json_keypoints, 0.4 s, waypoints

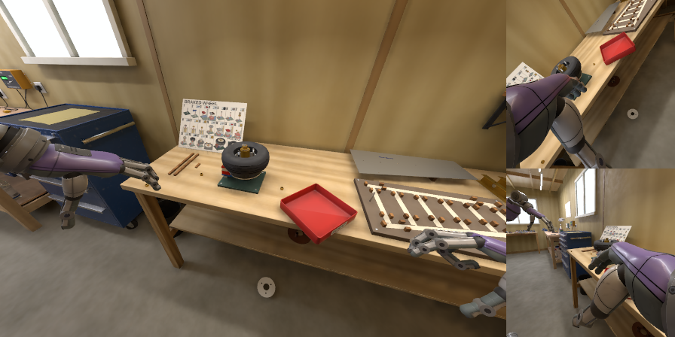R 312 -328 995, -7 71 -70, 80 46 39, 82, tips 15 -2 124, 24 95 125, 7 95 125, -10 41 66. L 414 268 1070, 0 0 -100, -71 71 0, 96, tips 15 26 115, 22 -118 116, 4 -119 117, -12 -120 113. Base. Head 0 34. Camera 176 0 1317, 83 0 -56, 0 -100 0
{"right": {"points": [320.8, -413.2, 1079.1, 271.6, -352.1, 974.9, 353.2, -304.7, 1014.3], "thumb": [14.6, -2.2, 124.3], "index": [23.7, 95.2, 125.4], "middle": [6.5, 94.9, 124.8], "ring": [-9.9, 40.6, 65.8]}, "left": {"points": [413.9, 268.1, 1189.6, 372.8, 308.9, 1069.5, 454.9, 227.0, 1069.6], "thumb": [15.0, 25.5, 115.1], "index": [21.6, -118.4, 115.9], "middle": [3.7, -119.3, 117.0], "ring": [-12.3, -119.9, 113.5]}, "base": [0.0, 0.0, 0.000], "head": [0.001, 0.600]}

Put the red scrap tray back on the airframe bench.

{"right": {"points": [323.9, -412.4, 1078.6, 274.4, -351.8, 974.1, 356.6, -304.4, 1013.0], "thumb": [14.6, -2.1, 124.3], "index": [23.6, 95.4, 125.4], "middle": [6.5, 95.0, 124.8], "ring": [-9.9, 40.6, 65.9]}, "left": {"points": [418.1, 268.7, 1188.1, 375.9, 308.9, 1068.2, 458.4, 227.4, 1067.9], "thumb": [14.3, 26.6, 114.6], "index": [21.5, -118.3, 115.5]}, "base": [101.1, -6.7, 0.000]}
